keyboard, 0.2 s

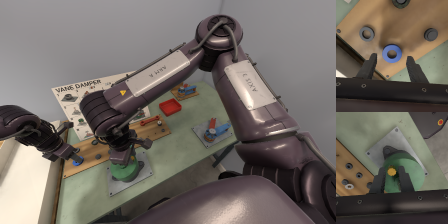R -144 450 177, 1 100 0, -11 0 -99, 25. L -438 526 204, 1 100 0, 95 -1 -32, 57. Base. Camera 570, 0 72 69, 100 0 0

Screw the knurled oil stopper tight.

R> q25
